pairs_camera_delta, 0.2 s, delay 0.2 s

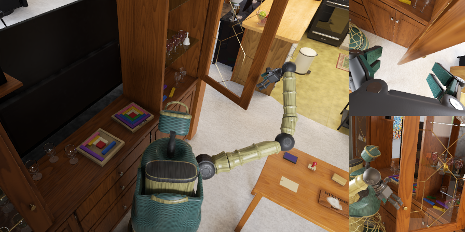R 619 -242 1862, -54 30 79, 46 -68 57, 112. Base. Camera 2307, 8 -71 -70

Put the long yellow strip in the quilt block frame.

position x=-7 y=+9 z=-9 rotation rx=-8.0 ry=+10.0 rz=+11.5 | base forward=+0 left=+0 turn_left=+0.0
